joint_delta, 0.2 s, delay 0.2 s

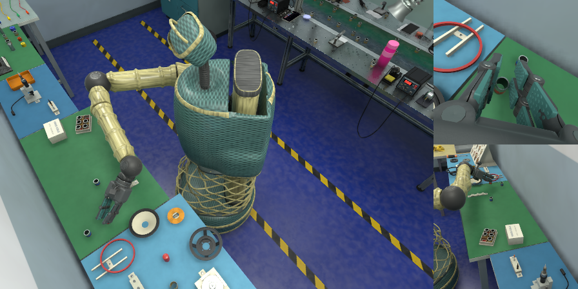R joints 97 -14 88 111 39 66 80, 416 520 872, 42 72 -56, 87 -50 1, 22. Torso joints 443. Camera -46 938 1987, 3 -58 -81, -100 -5 1

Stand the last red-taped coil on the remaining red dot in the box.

R524589531559549478457496
